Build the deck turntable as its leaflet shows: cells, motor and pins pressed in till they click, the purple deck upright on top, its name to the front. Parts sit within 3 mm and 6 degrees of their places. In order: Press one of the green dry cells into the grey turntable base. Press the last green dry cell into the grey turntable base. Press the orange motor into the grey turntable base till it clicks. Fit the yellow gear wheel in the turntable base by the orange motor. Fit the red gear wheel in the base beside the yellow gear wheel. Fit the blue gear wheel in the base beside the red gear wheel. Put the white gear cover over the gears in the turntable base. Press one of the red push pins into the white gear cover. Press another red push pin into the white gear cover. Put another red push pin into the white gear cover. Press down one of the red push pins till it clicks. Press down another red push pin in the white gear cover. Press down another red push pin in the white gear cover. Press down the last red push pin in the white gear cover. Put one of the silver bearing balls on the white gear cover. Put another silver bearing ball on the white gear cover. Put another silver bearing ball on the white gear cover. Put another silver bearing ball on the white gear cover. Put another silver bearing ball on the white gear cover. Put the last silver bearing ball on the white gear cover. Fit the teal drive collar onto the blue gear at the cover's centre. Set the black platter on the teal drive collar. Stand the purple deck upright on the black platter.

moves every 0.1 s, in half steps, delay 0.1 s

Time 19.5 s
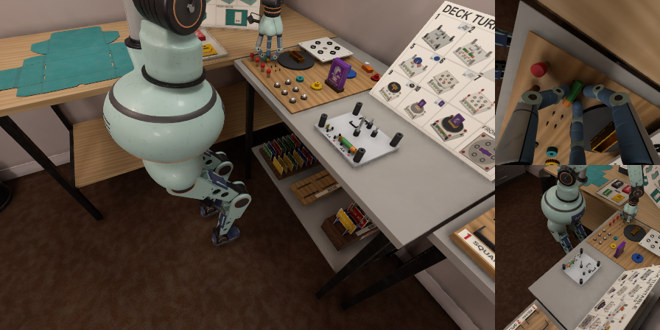C550 R522612486500600500590500544023t500478647i516509647m485509647e500472452

Ri496497500m505497500
Ri495497499m506496499
Ri495496499m506496499
Ri495496499m505496499
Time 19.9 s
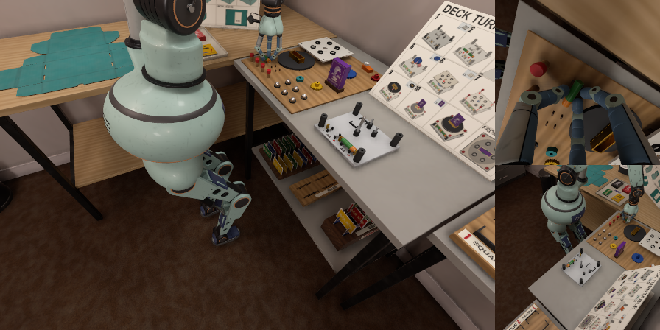C550 R522612486500600500590500544015t500477647i511507647m491506647e500472452

Ri496497500m504497500
Ri496497500
Rt500504499i498498499m504497498
Rt500507497i494495495m508495494
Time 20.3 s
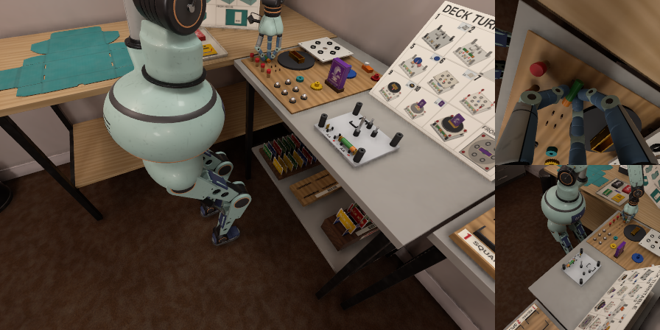C550 R522612486500600500590500544010t500477647i507505648m494504648e500472452

Rt500509496i491494493m511493492
hold
Rt500509497i491494494
hold
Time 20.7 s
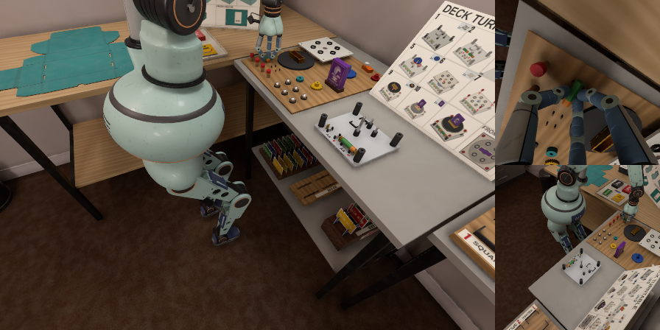C550 R522612486500600500590500544008t500479646i506504646m495504647e500472452

hold
R500484500
R501468494
R511462470t500507497i492495495m509494494
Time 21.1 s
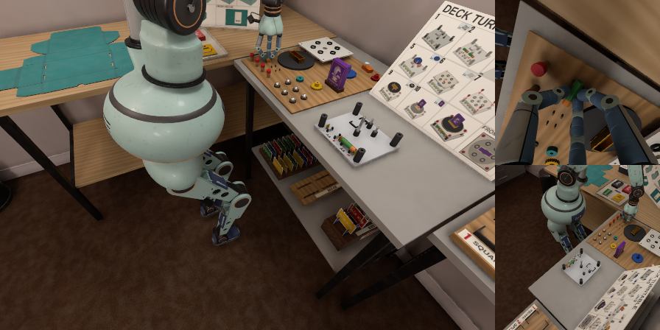C550 R522611486500600500590500544008t500479647i506504646m495504647e500472451

R521462443t500506498i494496497m508495496
R529466427
R534468416i493496496m508495495
R536472410
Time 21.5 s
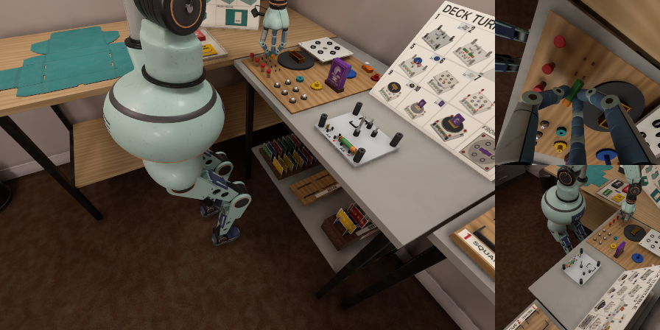C550 R526603475500600500590500544008t500479647i507504646m495504647e498465441

R534474407t500508497i492495495m509494494
R534476407i491495494m510494493
R536478408t500509496m511493493
R536482408499500498500
